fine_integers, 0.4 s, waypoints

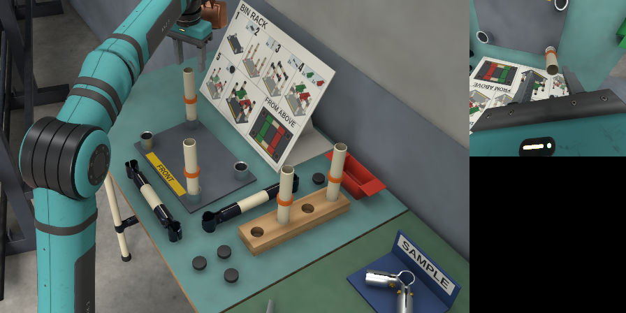R 824 49 1026, 0 0 -100, 18 98 0, 56. Camera -215 -468 1798, 68 26 -69, 35 -94 0
82356,4866,102623,-2800,-31249,11,5552

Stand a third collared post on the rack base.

76993,-10599,104861,-3802,-31153,11,5552
